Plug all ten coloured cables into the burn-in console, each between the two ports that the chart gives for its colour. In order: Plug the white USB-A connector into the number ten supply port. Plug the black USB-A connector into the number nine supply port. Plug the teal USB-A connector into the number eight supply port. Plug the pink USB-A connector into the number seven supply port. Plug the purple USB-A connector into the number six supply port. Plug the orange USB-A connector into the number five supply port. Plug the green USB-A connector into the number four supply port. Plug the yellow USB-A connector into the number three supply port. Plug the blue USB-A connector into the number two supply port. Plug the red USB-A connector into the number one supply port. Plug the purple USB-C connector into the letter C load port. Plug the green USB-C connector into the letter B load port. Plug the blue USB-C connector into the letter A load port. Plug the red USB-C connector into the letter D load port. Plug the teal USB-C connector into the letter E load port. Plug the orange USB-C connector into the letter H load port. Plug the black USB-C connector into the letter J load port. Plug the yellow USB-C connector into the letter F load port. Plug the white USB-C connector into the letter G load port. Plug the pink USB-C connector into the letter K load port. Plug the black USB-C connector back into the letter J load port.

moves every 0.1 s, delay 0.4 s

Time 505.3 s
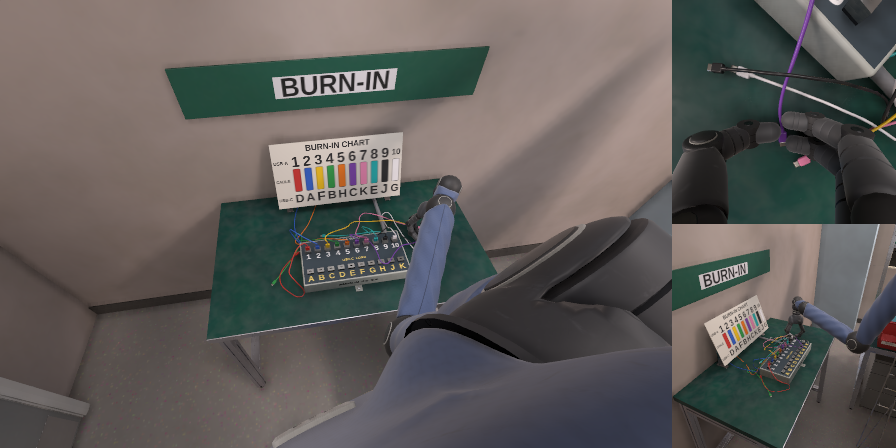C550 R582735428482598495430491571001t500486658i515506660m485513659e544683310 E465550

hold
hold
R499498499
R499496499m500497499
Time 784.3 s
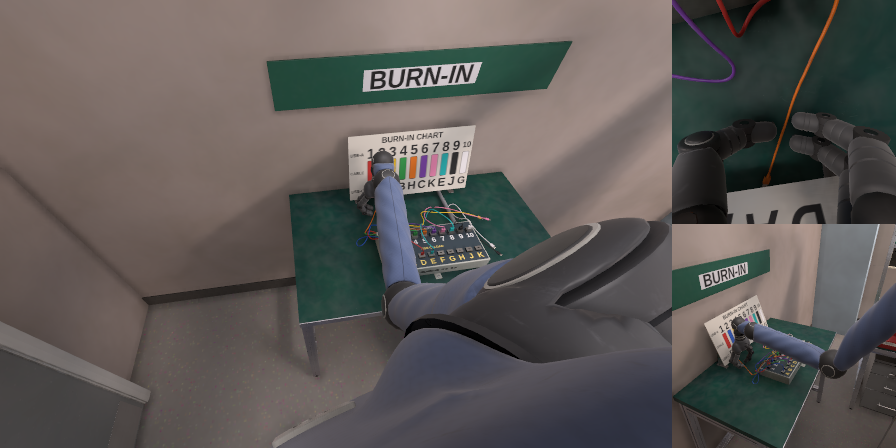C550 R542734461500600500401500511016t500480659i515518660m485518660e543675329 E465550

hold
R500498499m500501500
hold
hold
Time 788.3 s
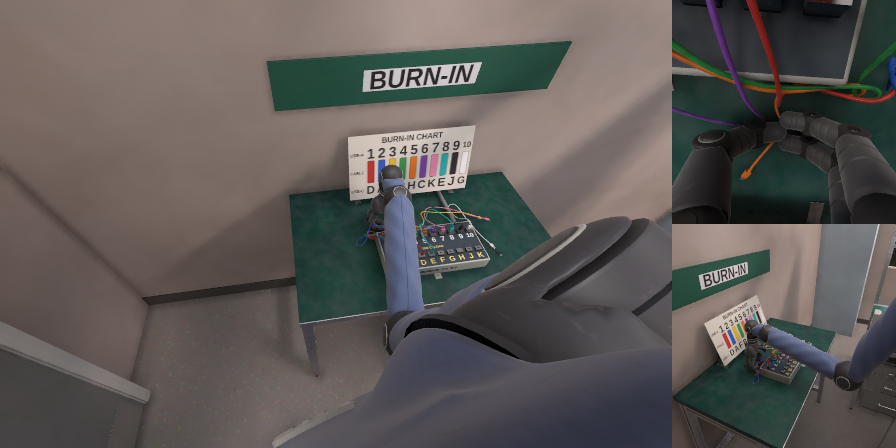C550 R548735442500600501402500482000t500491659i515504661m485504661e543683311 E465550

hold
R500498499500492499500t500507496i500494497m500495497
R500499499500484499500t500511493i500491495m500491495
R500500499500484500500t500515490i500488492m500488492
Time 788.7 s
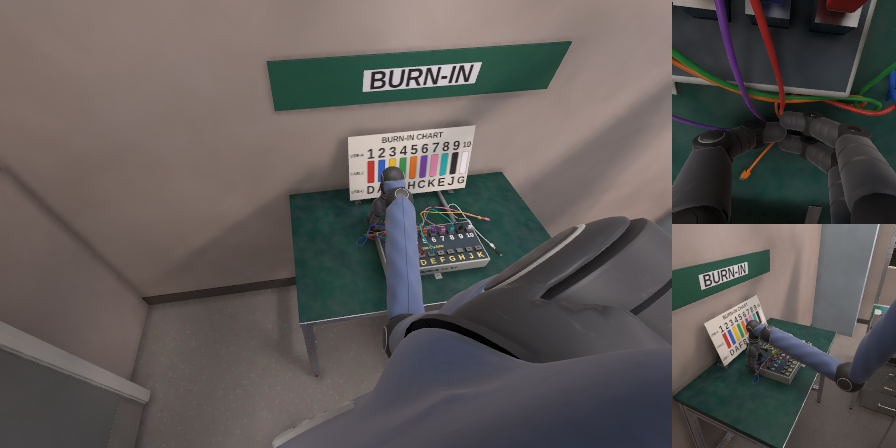C550 R549735442500600500402500481000t500491659i515504661m485504661e543683311 E465550

R500499499500488501500
R499499499500490500500i500488492
R499499498500491500500
R500499498500494500500t500508493i500494495m500494495
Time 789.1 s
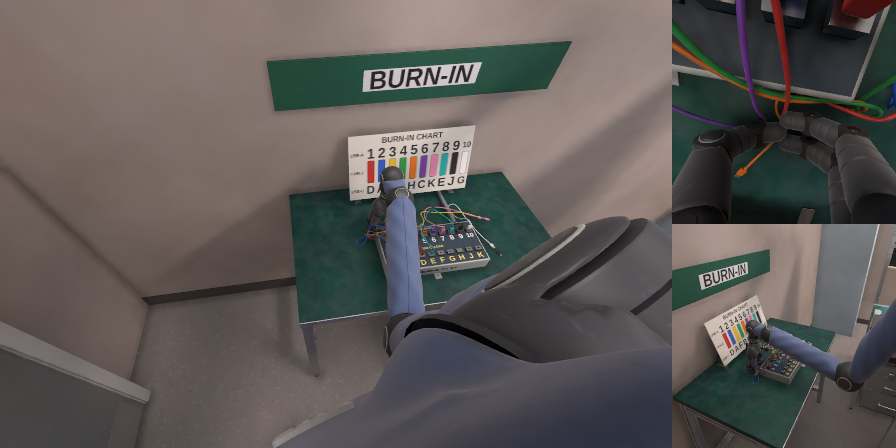C550 R549735442501600500406501467000t500492659i515504661m485504661e543683312 E465550

Rt500497497i500506498m500506498
Rt500489499i500514499m500514499
Rt500487500i500516500m500515500
Ri500515502m500514502
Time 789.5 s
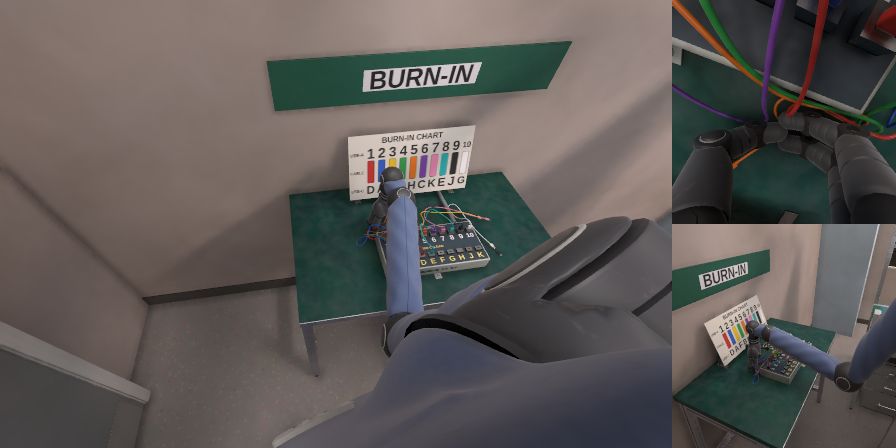C550 R549736441501600500411500454000t500492659i515503661m485504661e542683312 E465550

Rt500496501i500510501m500509501
Rm500506501
Rm500503500
Ri500501500m500501500
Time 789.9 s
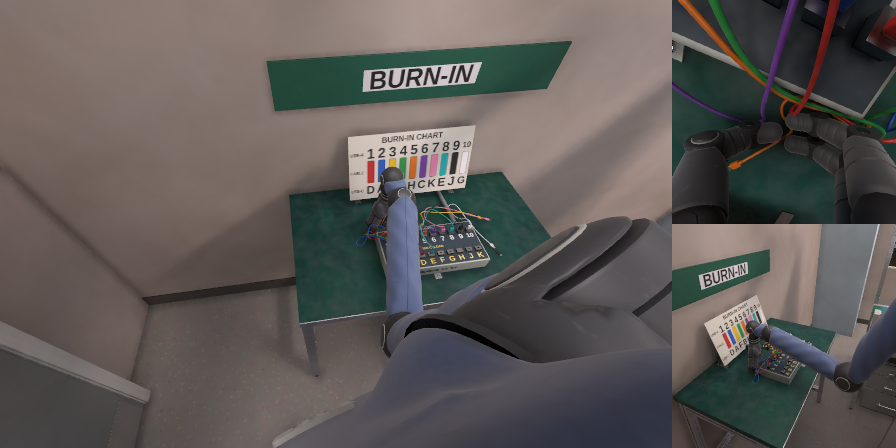C550 R549736442501600500412500453012t500482658i515516659m485516659e542683312 E465550

Ri500499500m500499500
Ri500498500m500498500
Ri500497500m500497500
Ri500497500m500497500
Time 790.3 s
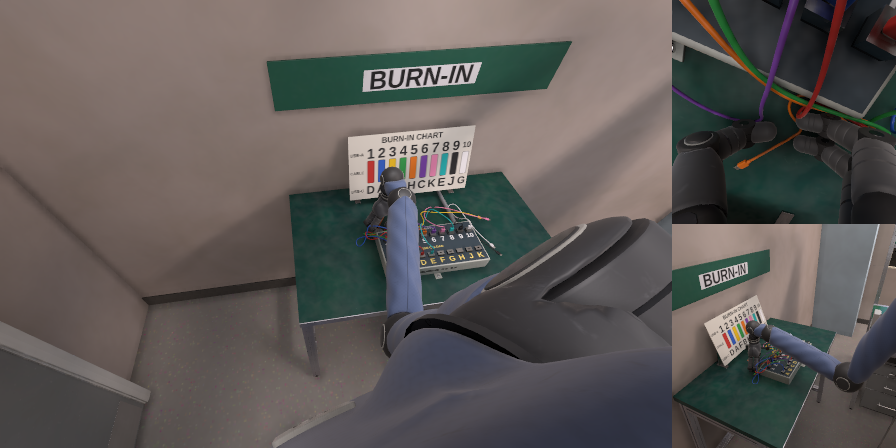C550 R549736442501600500412500453021t500480659i515523660m485523660e542683312 E465550

Ri500497500m500497500
hold
Ri500498500m500498500
hold
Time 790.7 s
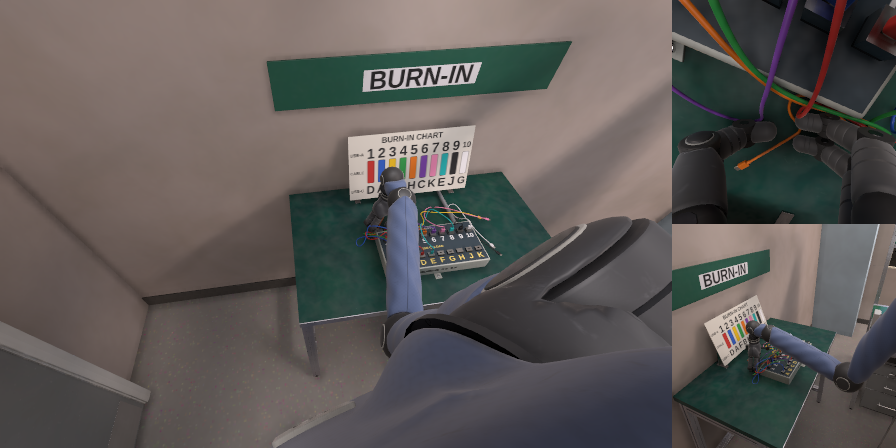C550 R549736442501600500412500453019t500480659i515521660m485521660e542683312 E465550

hold
R498497499
R496495500
R494492502
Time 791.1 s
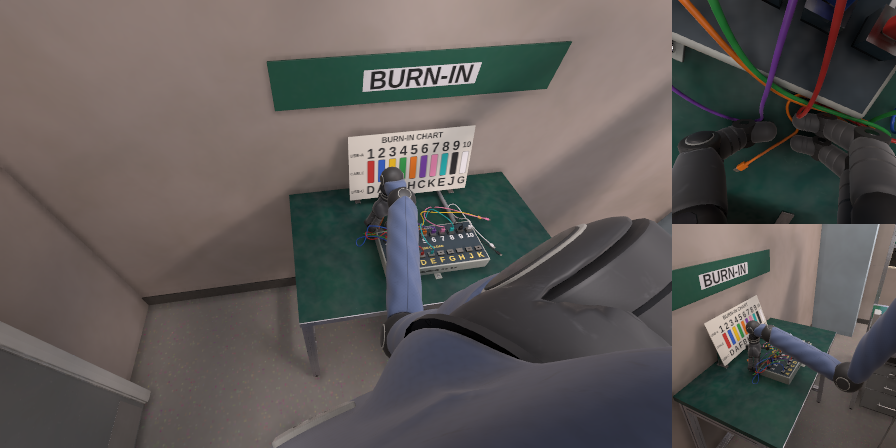C550 R549736442501600500412500453016t500480659i515519660m485518660e542683312 E465550

R493489504501502500500
R493486508500506500500
R494484512500512500500
R496483516500521501500m500501500
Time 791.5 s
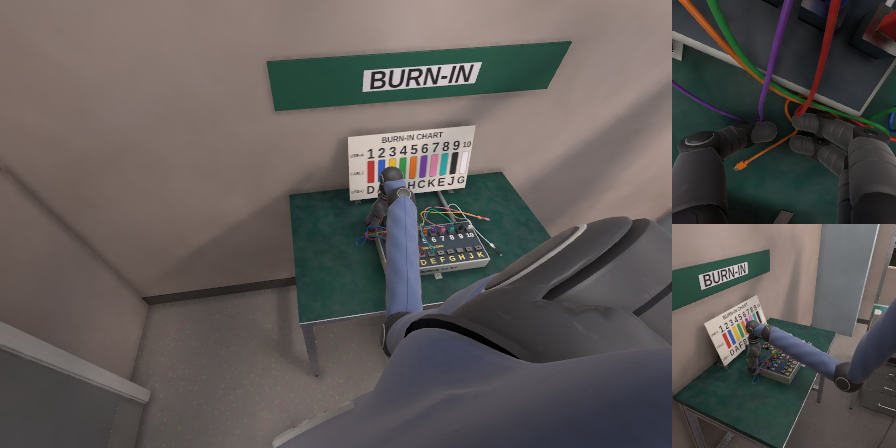C550 R548735442501600500412500453016t500480659i515518660m485518660e541682313 E465550

R500484517500529501500i500501500
R505488515500533501500
R510495512500533501500
R514500512501531501500
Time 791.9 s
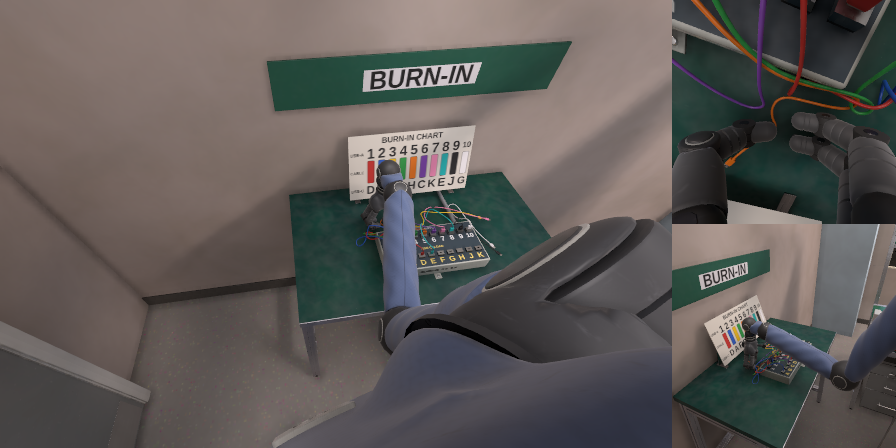C550 R545730446500600500406500465016t500480659i515518660m485518660e541680318 E465550

R515503513501526500500
R511507512500516500500
R507508510501507500500
R503506506
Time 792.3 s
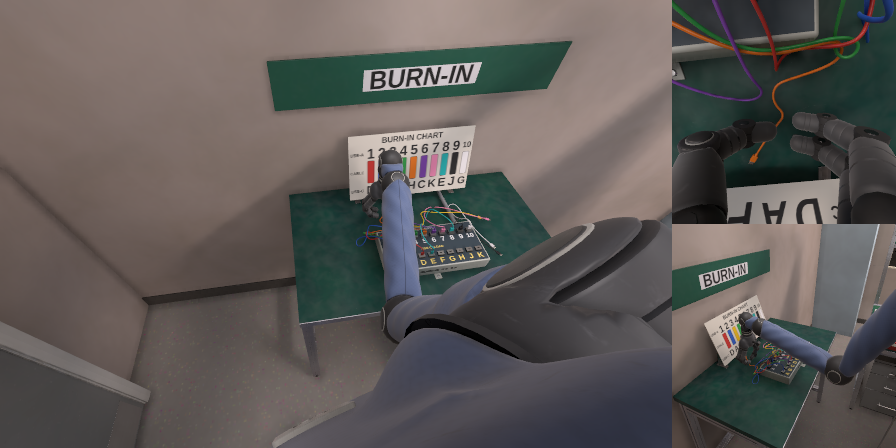C550 R548726453499600500401499513016t500480659i515519660m485519660e544678323 E465550

R501503503
hold
R500499499500500500500
hold
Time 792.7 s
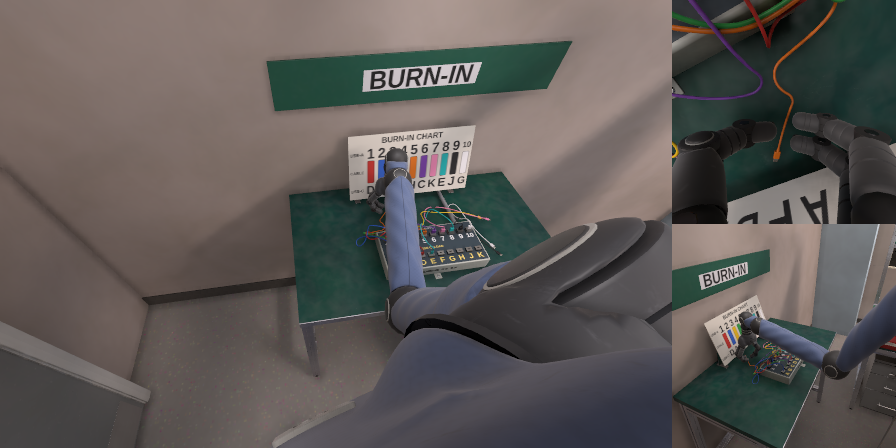C550 R552730458498600501406498533016t500480659i515519660m485519660e545676327 E465550

hold
hold
R499500498500501500500
R499502498500502500500
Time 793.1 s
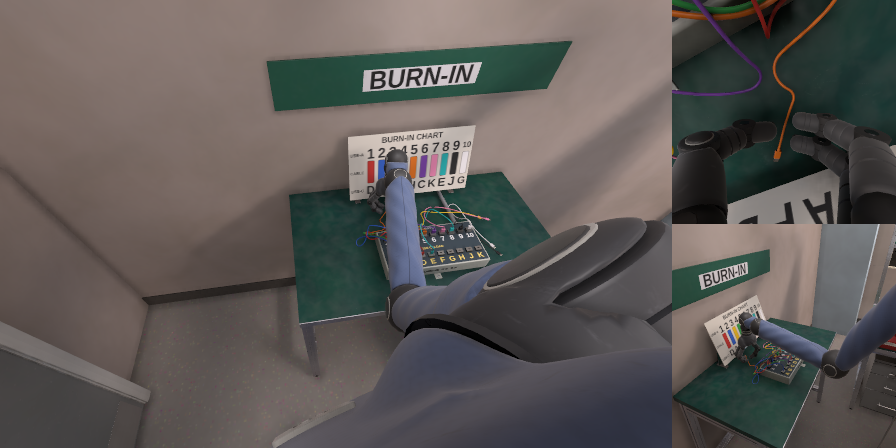C550 R552731459498600501406498533016t500480659i515519660m485519660e546676328 E465550

R499504498500502500500
R499504498500502500500
R498503498
R498503498500501500500
R499503498
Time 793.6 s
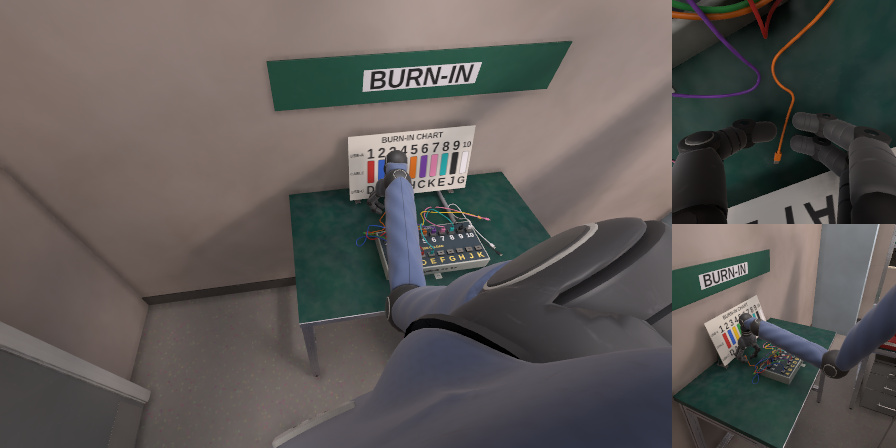C550 R552732459498600501406498535016t500480659i515519660m485519660e546676327 E465550

R500502498501501500500
R500502499
R500503499
R500502499
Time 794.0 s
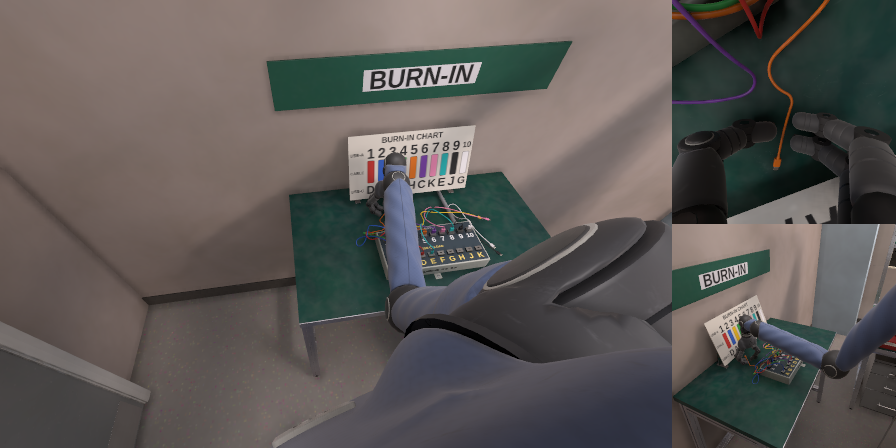C550 R552735459498600500407498537016t500480659i515519660m485519660e545676327 E465550

R500498499
hold
hold
hold
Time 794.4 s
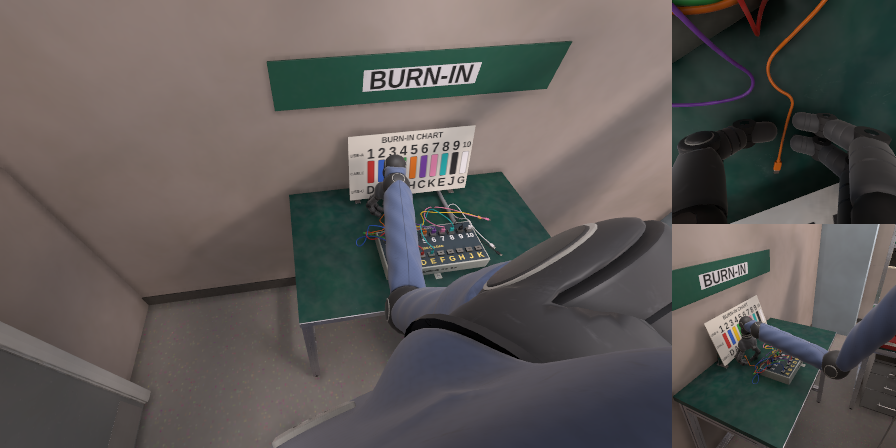C550 R552736459498600501407498538016t500480658i515519660m485519660e545676327 E465550

hold
hold
R500498498
hold
hold
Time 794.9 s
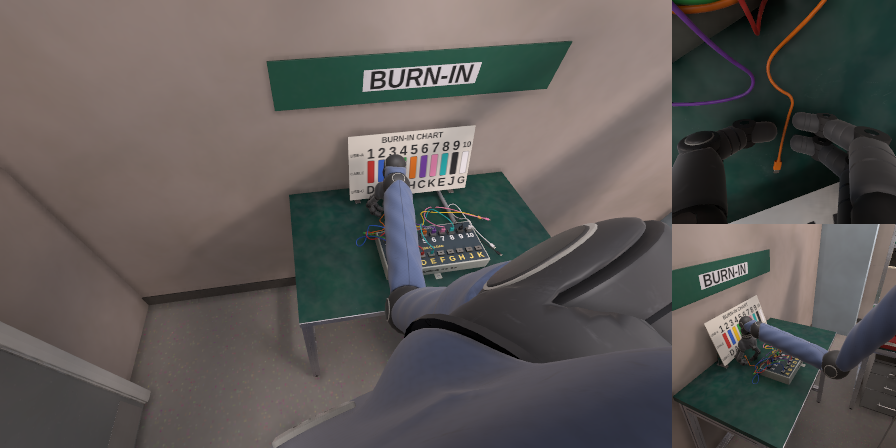C550 R552736459498600501407498538016t500480659i515519660m485519660e545676327 E465550

hold
R500498498500501500500
R502498498499503499500
R505498497499506499500
R508498496500510500500
R510499495501514500500
R510499495500515500500
R510499495500515500500
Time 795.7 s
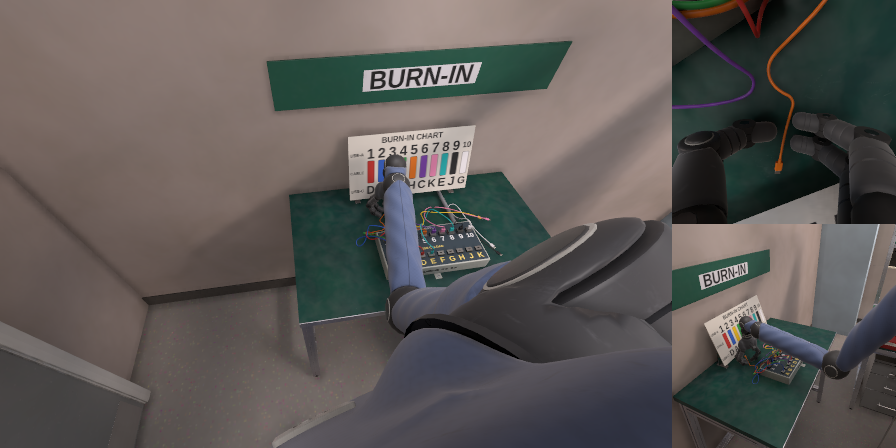C550 R553736458499600500409499540016t500480659i515519660m485519660e547676327 E465550

R510498495500515500500
R511498495500515500500
R511499495500515500500
R511499495500515499500
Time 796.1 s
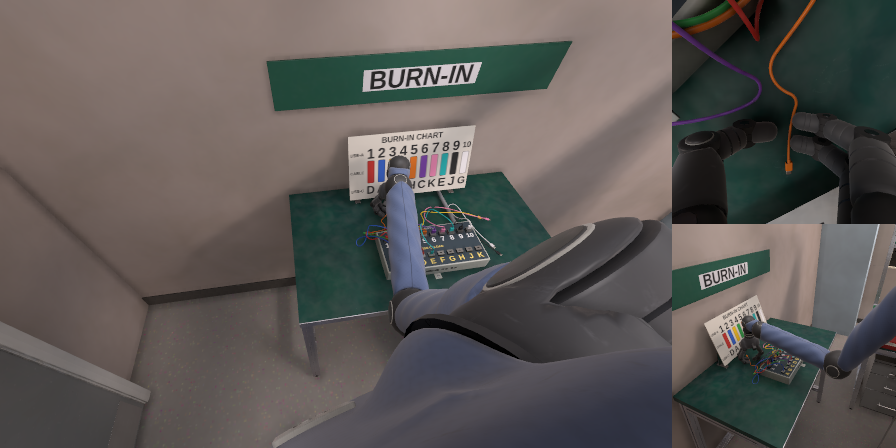C550 R557736457499600500418499558016t500480658i515519660m485519660e548677325 E465550

R510499496500514499500
R509499497500512500500
R506498497500508500500
R503498498500504500500
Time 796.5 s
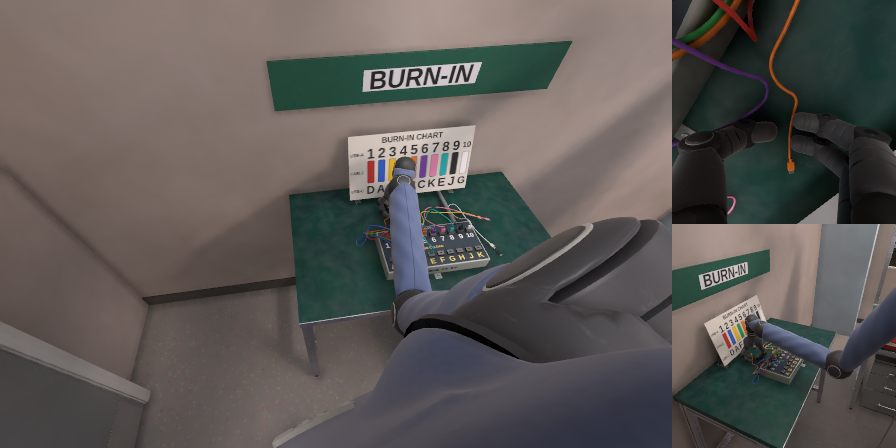C550 R561736455499600501434498575016t500481658i515519660m485519660e550678324 E465550

Rt500499501
hold
R500499499
Rt500499501
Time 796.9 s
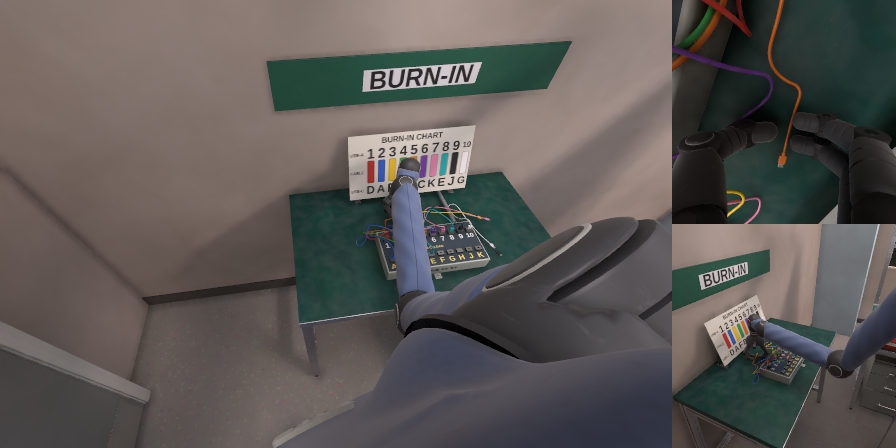C550 R564736454499600501446499584016t500481658i515519660m485519660e551678324 E465550

R501498498501501500500
R502498497501503500500
R503499496500505500500
R505499495500507500500
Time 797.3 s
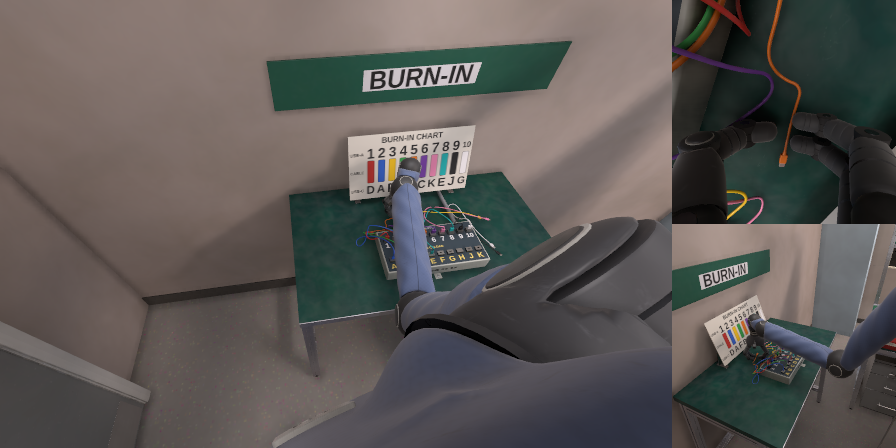C550 R565736454499600501446499584016t500480658i515519660m485519660e551678324 E465550

R508498496501508500500t500498501
R509498499501507500500
R509499502500505500500
R508499505t500499500
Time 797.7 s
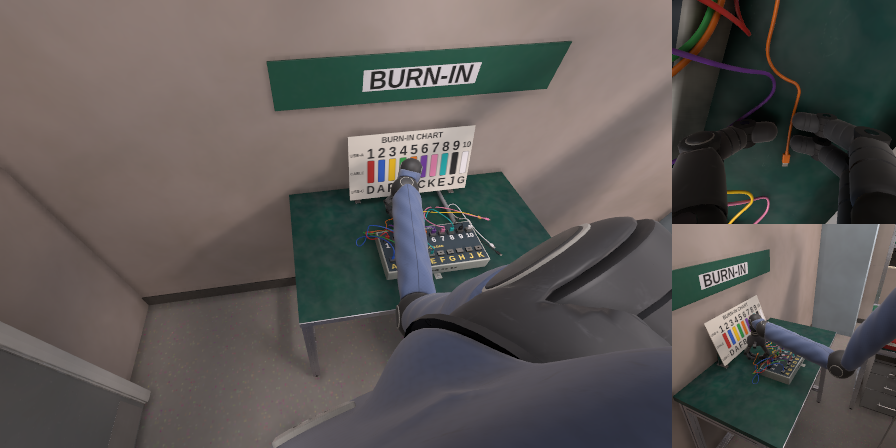C550 R566736453499600501453499588016t500481659i515519660m485519660e552678323 E465550

R507498505
R507498505501499500500
R506498503
R504498501500499499500
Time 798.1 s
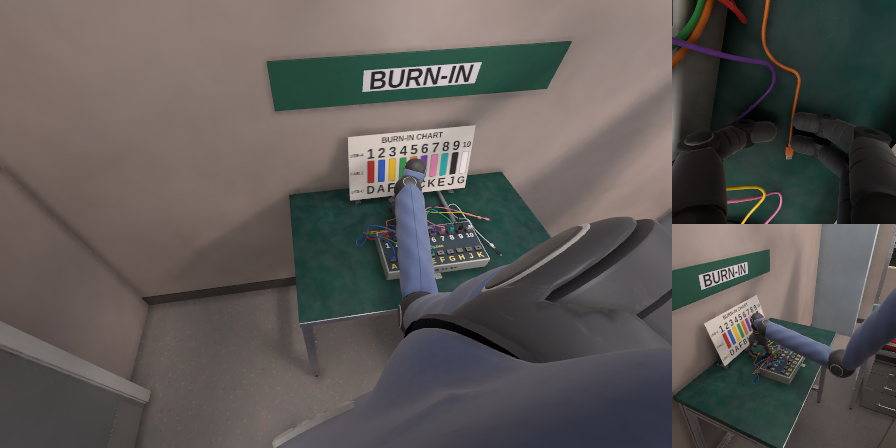C550 R570736455499600502459498591017t500479659i515519660m485519660e553677324 E465550

R502498500
hold
Rt500501500
hold
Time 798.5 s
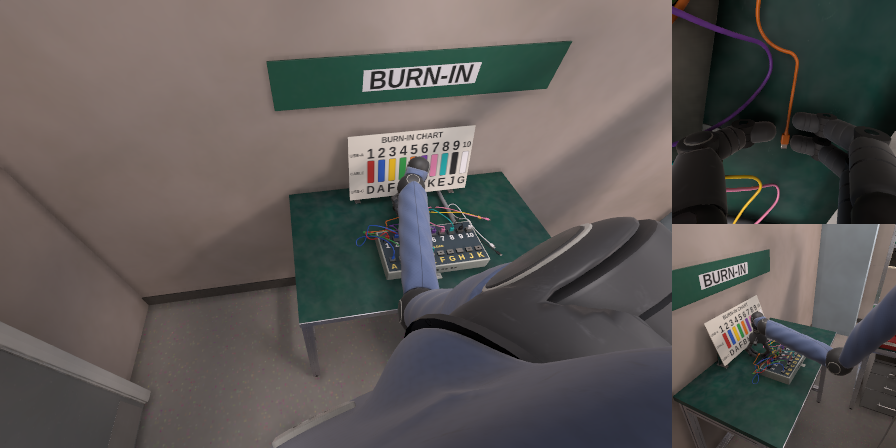C550 R572736456500600502458498591017t500479659i515519660m485519660e554677326 E465550

hold
R500498501500499500500
R501497502499498500500
R501497502
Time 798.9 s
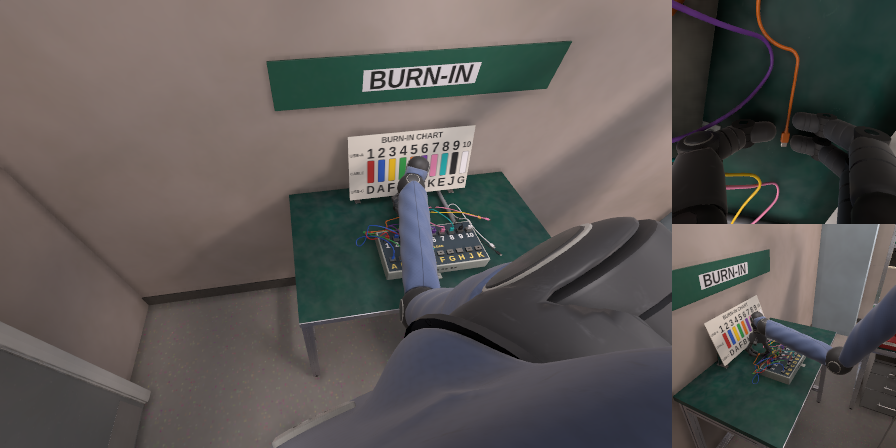C550 R572736456500600502458499591017t500480659i515519660m485519660e554676326 E465550

hold
R499499499
hold
hold
hold
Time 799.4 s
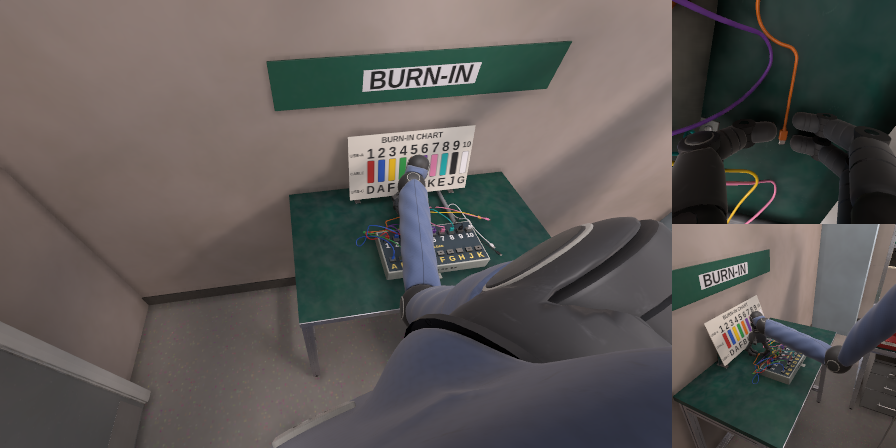C550 R573736458500600501456500590016t500480659i515519660m485519660e554676328 E465550

hold
R500499499
Rt500505500i500495500m500495500
hold
Ri500495500m500495500
Rt500503500i500495500m500495500
R500499499t500503500i500495500m500495500
Rt500503500i500495500m500495500
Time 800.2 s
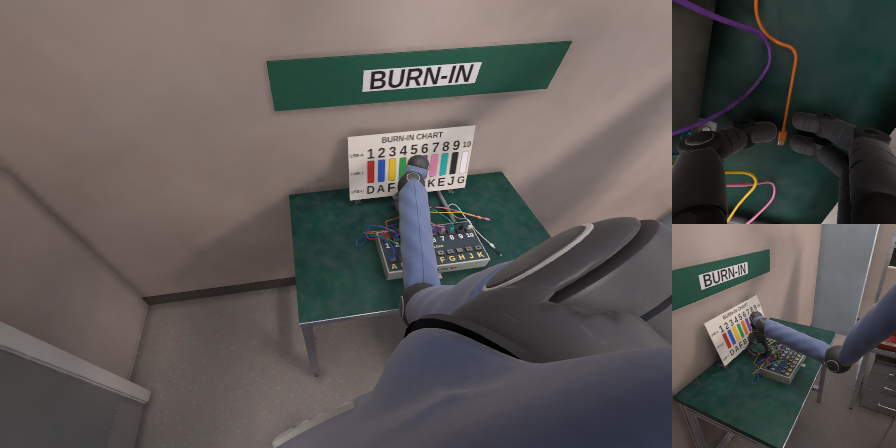C550 R573736458500600501456499590012t500482659i515517660m485517660e554676328 E465550

R500499499499500500500t500498500i500495500m500500499
Ri500495500m500501500
Ri500494500
Ri500495500
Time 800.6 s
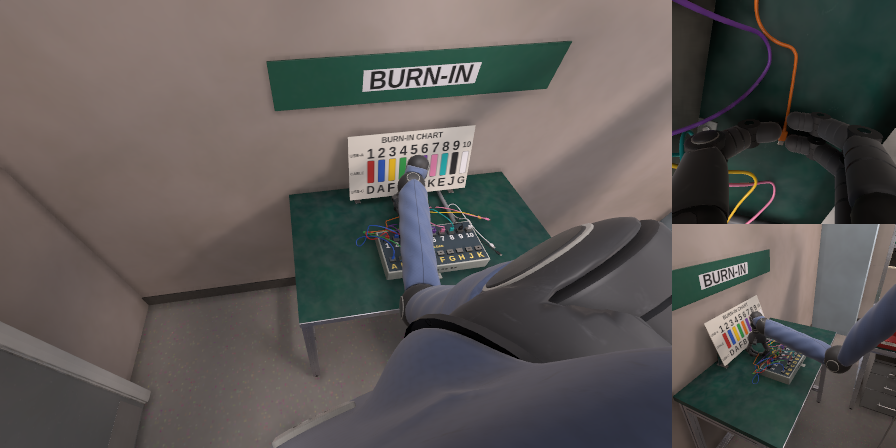C550 R573736458500600501456499590003t500486659i515511660m485512660e554676328 E465550

Rt500502499i500499499m500499499
Rt500505498i500499498m500497498
hold
Rm500497499
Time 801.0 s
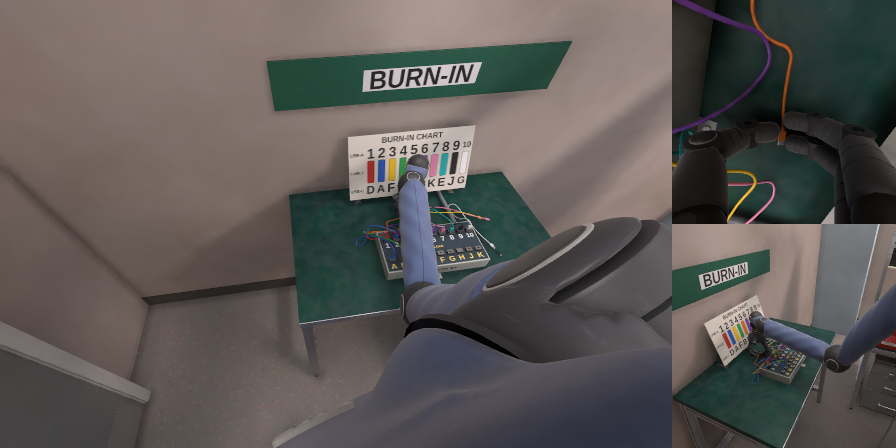C550 R573736458500600500456500590003t500483659i515506661m485512660e554675328 E465550

hold
hold
R500497499
R500494499
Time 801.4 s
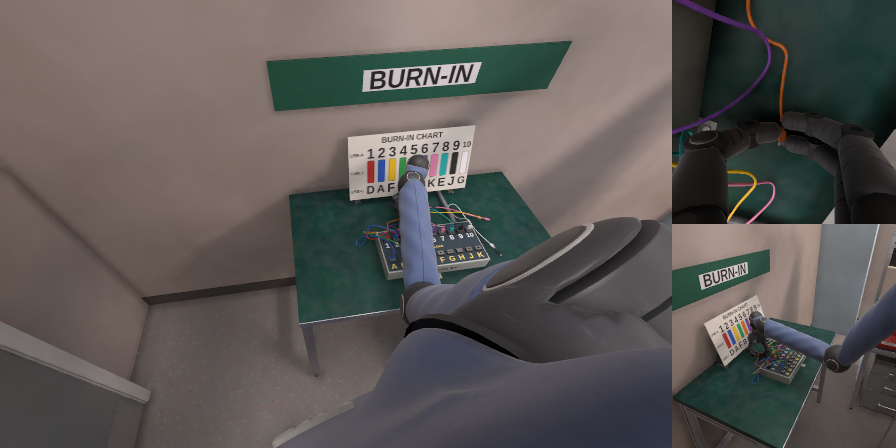C550 R573736458500600500456500590001t500485658i515506660m485512660e554675328 E465550

R500490498
R500487498
R500484499t500502500i500497499m500497499
R499483499t500501500i500498499m500498499
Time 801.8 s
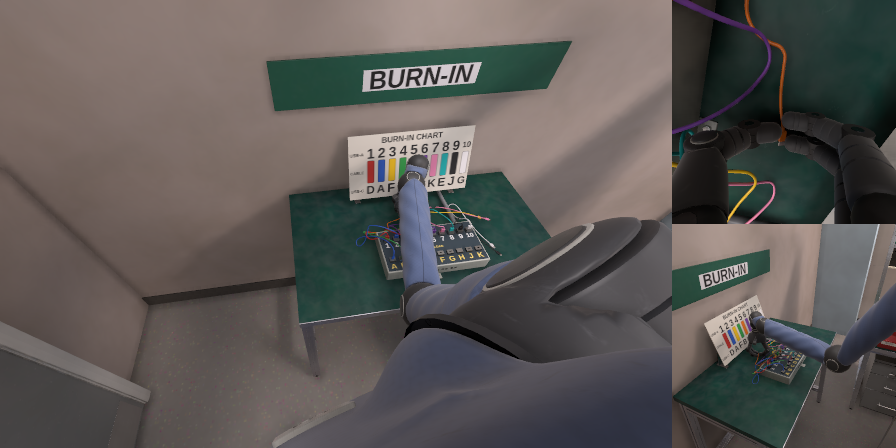C550 R573735458500600500456500590000t500486657i515507660m485511660e555675328 E465550

R499488499
Rt500502500i500498499m500497499
R500498498
hold
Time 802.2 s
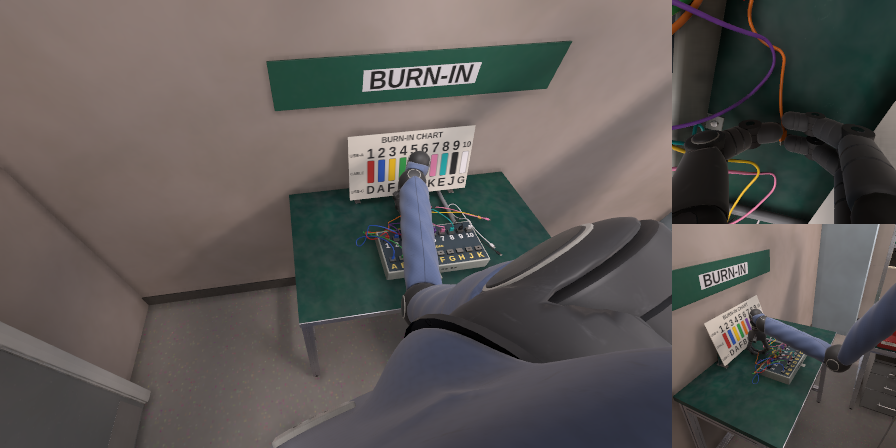C550 R573730458500600500456500590000t500487657i515506660m485511660e556675328 E465550

hold
R501502498
R501506496498501499500
R501511495497501499500
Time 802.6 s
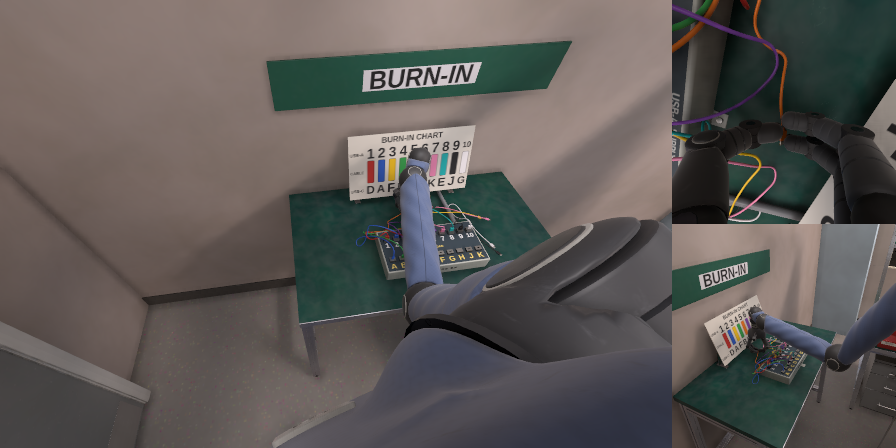C550 R573729458500600500456500590000t500487658i515507660m485511661e556675328 E465550

R502513495497501498500i500497499
R502510496497502498500
R501505498
R500501499t500499500i500501499m500499499
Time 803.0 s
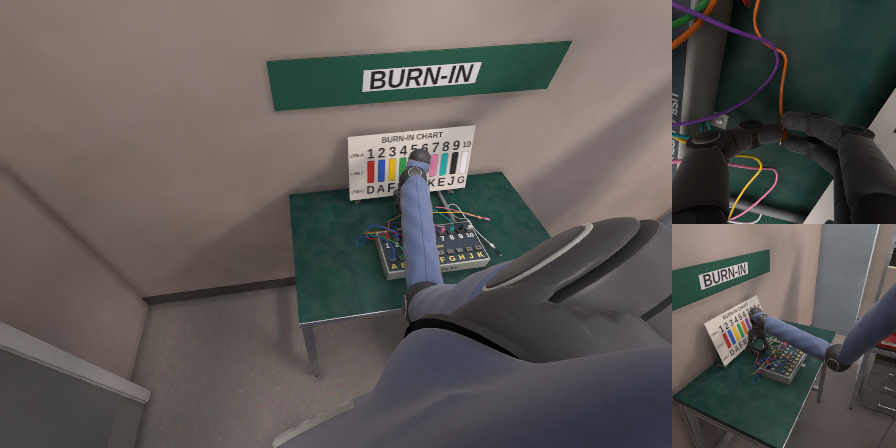C550 R573731457501600498457502590000t500487658i515507660m485511661e557675329 E465550

R499500498t500496500i500507499m500503499
Rt500494501i500511500m500506500
Ri500510500m500507500
hold
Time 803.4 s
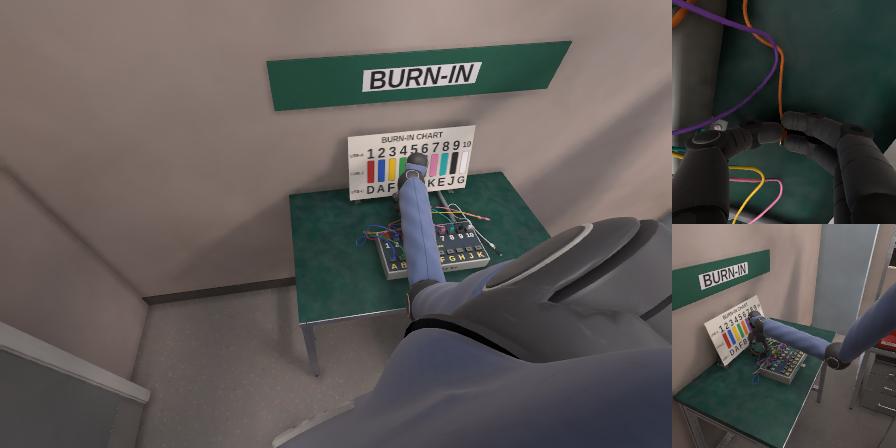C550 R574735456503600494459506591000t500487658i515506661m485511661e558674330 E465550

hold
Rm500502500
hold
hold
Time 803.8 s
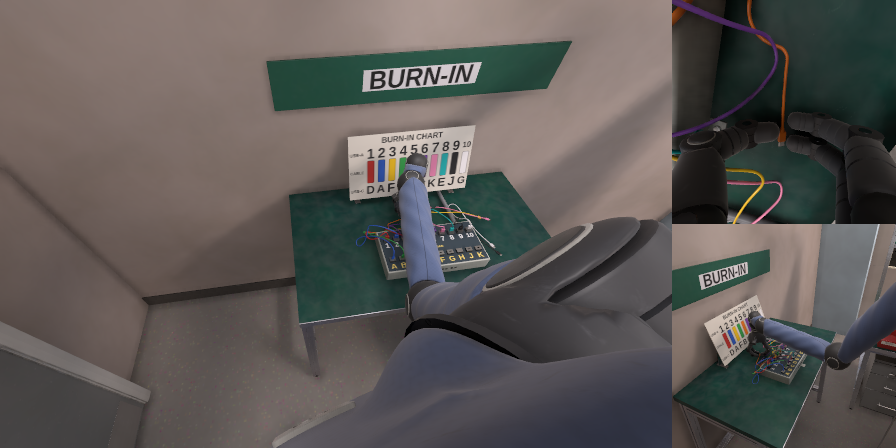C550 R574736456503600494459506591012t500482659i515516660m485516660e558674329 E465550

Rm500499500
hold
hold
R500499499
